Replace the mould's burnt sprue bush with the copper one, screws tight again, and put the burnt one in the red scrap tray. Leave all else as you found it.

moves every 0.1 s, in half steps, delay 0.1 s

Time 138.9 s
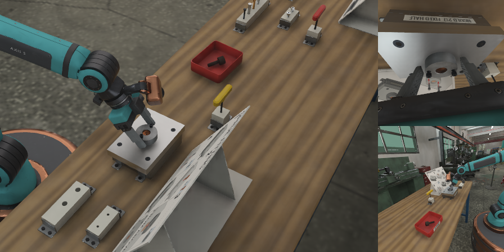C547 R476745466548587488525500597075

R498454501
R501436502498498501500
R509414506496494505500
R519396511495488508471
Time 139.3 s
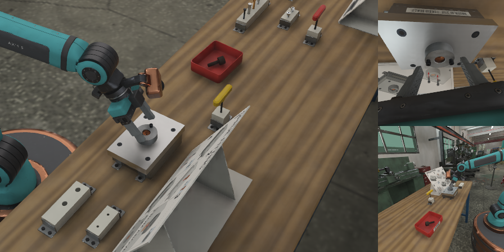C547 R476737467548587488524500597075

R534382519493480512500
R542374525491472515500
R551374531488466518500
R558382534487462520500
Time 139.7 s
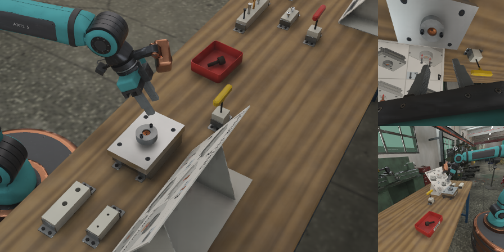C547 R482717470543590490511506599046

R566402538486456523500
R575424542488452525500
R584450548487444528500
R591470551488438529500
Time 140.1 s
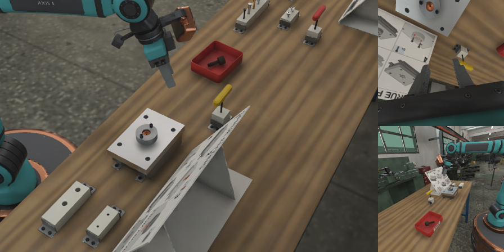C547 R494701476532594492483514598046

R593486551491436530500
R592500552494436530500
R584526548496440527500
R577554545499444524500
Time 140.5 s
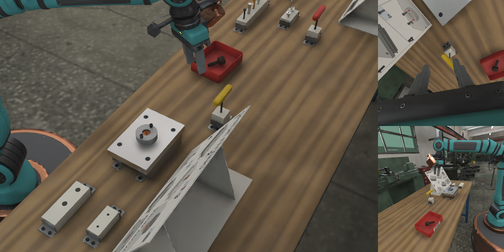C547 R511699485517598496446513583046

R568584539501450521500
R561604534502456518500
R550608529503464515500
R540598524503470512500
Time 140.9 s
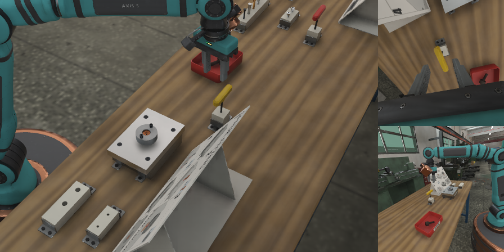C547 R522711491506600499424505565046

R525572517503480508500
R514546510501488504500
R503520505
hold
